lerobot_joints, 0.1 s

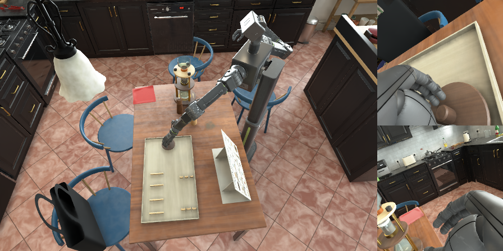R joints -49 43 66 130 120 -67 21, 301 -341 448, 8 86 -50, 100 -9 0, 27, tips 13 20 105, 18 59 106, 3 59 106, -11 60 102, -23 61 92. L joints 52 69 -116 79 21 -41 136, 359 559 38, 0 -1 -100, -42 -91 1, 36, tips 13 -15 104, 17 -64 105, 4 -64 105, -10 -65 102, -23 -66 92. Torso joints 866. Base. Camera -268 1220 1516, 32 -49 -81, -84 -55 0
{"right_j1.pos": -48.9, "right_j2.pos": 42.7, "right_j3.pos": 66.5, "right_j4.pos": 129.7, "right_j5.pos": 119.8, "right_j6.pos": -66.8, "right_j7.pos": 21.3, "right_grip.pos": 34, "right_thumb_x.pos": 12.6, "right_thumb_y.pos": 19.5, "right_thumb_z.pos": 104.6, "right_index_x.pos": 17.7, "right_index_y.pos": 59.1, "right_index_z.pos": 105.7, "right_middle_x.pos": 3.0, "right_middle_y.pos": 59.3, "right_middle_z.pos": 105.8, "right_ring_x.pos": -10.6, "right_ring_y.pos": 59.8, "right_ring_z.pos": 102.5, "right_little_x.pos": -23.1, "right_little_y.pos": 60.9, "right_little_z.pos": 92.2, "left_j1.pos": 52.3, "left_j2.pos": 69.0, "left_j3.pos": -115.7, "left_j4.pos": 78.5, "left_j5.pos": 21.0, "left_j6.pos": -41.1, "left_j7.pos": 135.7, "left_grip.pos": 45, "left_thumb_x.pos": 12.7, "left_thumb_y.pos": -15.1, "left_thumb_z.pos": 104.4, "left_index_x.pos": 17.2, "left_index_y.pos": -63.7, "left_index_z.pos": 105.1, "left_middle_x.pos": 3.6, "left_middle_y.pos": -63.8, "left_middle_z.pos": 105.2, "left_ring_x.pos": -10.3, "left_ring_y.pos": -64.6, "left_ring_z.pos": 101.9, "left_little_x.pos": -23.1, "left_little_y.pos": -65.8, "left_little_z.pos": 91.6, "t1.pos": 866.5, "forward.pos": 0.0, "left.pos": 0.0, "turn_left.pos": 0.0}

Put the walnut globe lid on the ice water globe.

{"right_j1.pos": -48.9, "right_j2.pos": 42.7, "right_j3.pos": 66.5, "right_j4.pos": 129.7, "right_j5.pos": 119.8, "right_j6.pos": -66.8, "right_j7.pos": 21.3, "right_grip.pos": 34, "right_thumb_x.pos": 12.5, "right_thumb_y.pos": 19.5, "right_thumb_z.pos": 104.6, "right_index_x.pos": 17.7, "right_index_y.pos": 59.1, "right_index_z.pos": 105.7, "right_middle_x.pos": 3.0, "right_middle_y.pos": 59.3, "right_middle_z.pos": 105.8, "right_ring_x.pos": -10.6, "right_ring_y.pos": 59.0, "right_ring_z.pos": 102.4, "right_little_x.pos": -23.1, "right_little_y.pos": 60.9, "right_little_z.pos": 92.2, "left_j1.pos": 52.0, "left_j2.pos": 68.6, "left_j3.pos": -115.6, "left_j4.pos": 77.9, "left_j5.pos": 20.8, "left_j6.pos": -41.0, "left_j7.pos": 135.9, "left_grip.pos": 45, "left_thumb_x.pos": 12.9, "left_thumb_y.pos": -14.3, "left_thumb_z.pos": 104.5, "left_index_x.pos": 17.2, "left_index_y.pos": -63.8, "left_index_z.pos": 105.1, "left_middle_x.pos": 3.6, "left_middle_y.pos": -64.1, "left_middle_z.pos": 105.3, "left_ring_x.pos": -10.3, "left_ring_y.pos": -65.1, "left_ring_z.pos": 101.9, "left_little_x.pos": -23.0, "left_little_y.pos": -66.2, "left_little_z.pos": 91.6, "t1.pos": 866.5, "forward.pos": -0.1, "left.pos": 0.1, "turn_left.pos": 0.0}
